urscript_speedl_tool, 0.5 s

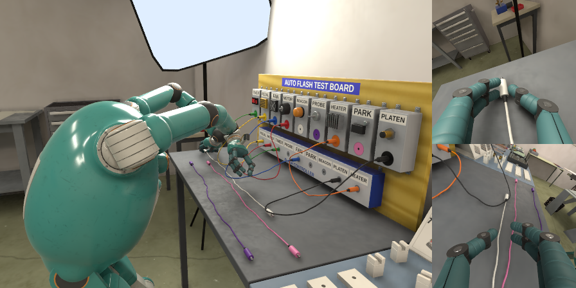R 104 388 1064, 21 53 -82, -82 -36 -44, 21, tips 0 -20 146, 12 19 146, -12 19 147. L -59 443 1569, -31 53 79, 93 34 13, 12, tips 0 15 145, 12 -13 147, -12 -14 147. Base. Camera 462, 0 25 97, 100 2 0

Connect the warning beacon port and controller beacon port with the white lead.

speedl(in_tool([0.000, 0.000, 0.000, 0.00, 0.00, 0.00]), a=5) # right
rq_move(211) # right
set_thumb([0.000, 0.000, 0.000]) # right
set_index([0.000, 0.000, 0.000]) # right
set_middle([0.000, 0.000, 0.000]) # right
speedl(in_tool([-0.006, 0.003, 0.004, 0.00, 0.00, 0.00]), a=5) # left
rq_move(247) # left
set_thumb([0.000, -0.007, -0.002]) # left
set_index([0.000, 0.013, -0.002]) # left
set_middle([0.000, 0.004, -0.002]) # left
set_base([0.000, 0.000, 0.000])
